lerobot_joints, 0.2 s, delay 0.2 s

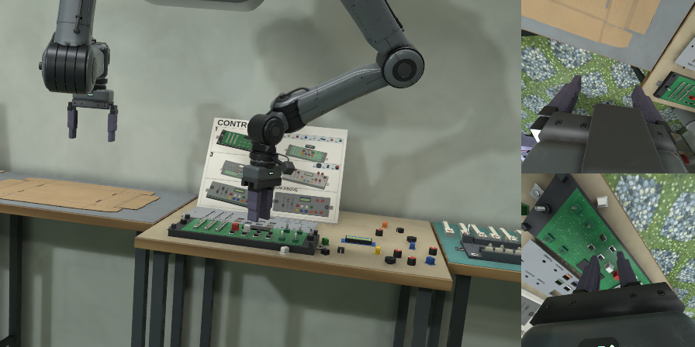R joints 26 45 -99 113 -40 -59 78, 125 -164 73, 0 0 -100, -81 58 0, 32. L joints -29 -5 10 130 5 -101 -16, 253 300 216, 0 0 -100, 0 -100 0, 94. Torso joints 656. Base. Camera -1247 -235 401, 99 5 -16, 7 -99 8
{"right_j1.pos": 26.0, "right_j2.pos": 44.6, "right_j3.pos": -99.1, "right_j4.pos": 112.5, "right_j5.pos": -40.2, "right_j6.pos": -58.8, "right_j7.pos": 78.3, "right_grip.pos": 34, "left_j1.pos": -29.5, "left_j2.pos": -4.8, "left_j3.pos": 10.2, "left_j4.pos": 130.3, "left_j5.pos": 5.0, "left_j6.pos": -100.5, "left_j7.pos": -16.2, "left_grip.pos": 100, "t1.pos": 656.1, "forward.pos": 0.0, "left.pos": 0.0, "turn_left.pos": 0.0}

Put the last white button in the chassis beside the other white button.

{"right_j1.pos": 17.1, "right_j2.pos": 53.0, "right_j3.pos": -97.2, "right_j4.pos": 115.2, "right_j5.pos": -22.7, "right_j6.pos": -59.2, "right_j7.pos": 97.6, "right_grip.pos": 34, "left_j1.pos": -29.5, "left_j2.pos": -4.8, "left_j3.pos": 10.2, "left_j4.pos": 130.3, "left_j5.pos": 5.0, "left_j6.pos": -100.5, "left_j7.pos": -16.1, "left_grip.pos": 100, "t1.pos": 656.2, "forward.pos": 0.0, "left.pos": 0.1, "turn_left.pos": 0.0}
